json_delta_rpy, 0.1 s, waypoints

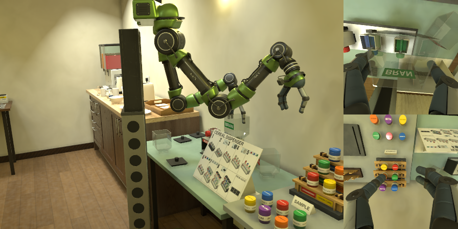R 563 -471 1220, 0 1 -100, -45 89 1, 65, tips 0 -41 145, 12 40 146, -12 40 146. L 484 92 1045, -1 1 -100, 36 -93 -2, 114, tips 0 67 146, 12 -64 147, -12 -64 147. Base. Camera -9 -1707 1494, 6 97 -22, 100 -7 -4

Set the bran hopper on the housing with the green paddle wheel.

{"right": {"position": {"x": 0.2, "y": 0.4, "z": 0.1}, "rotation": {"roll": 0.3, "pitch": 0.0, "yaw": 0.1}, "grip": 0.52, "thumb": {"thumb_x": 0.0, "thumb_y": 0.1, "thumb_z": 0.0}, "index": {"index_x": 0.0, "index_y": 0.3, "index_z": 0.0}, "middle": {"middle_x": 0.0, "middle_y": 0.3, "middle_z": 0.0}}, "left": {"position": {"x": -0.2, "y": 0.5, "z": -0.6}, "rotation": {"roll": -0.1, "pitch": -0.1, "yaw": 0.0}, "grip": 0.91, "thumb": {"thumb_x": 0.0, "thumb_y": 0.0, "thumb_z": 0.1}, "index": {"index_x": 0.0, "index_y": -1.8, "index_z": 0.0}, "middle": {"middle_x": 0.0, "middle_y": -1.7, "middle_z": 0.0}}, "base": {"forward": 0.9, "left": 0.3, "turn_left": 0.0}}
